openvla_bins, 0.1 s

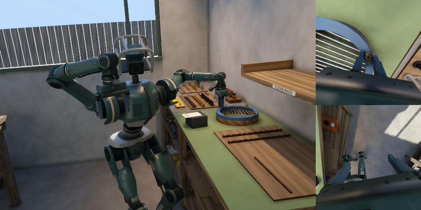R -176 30 1031, 7 96 28, -80 22 -56, 110. L 454 2 1824, 8 96 28, -16 -27 95, 28. Base. Camera 623, -7 -96 -28

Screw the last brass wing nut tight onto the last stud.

128 128 128 128 128 128 255 124 121 124 128 128 128 65 128 128 128
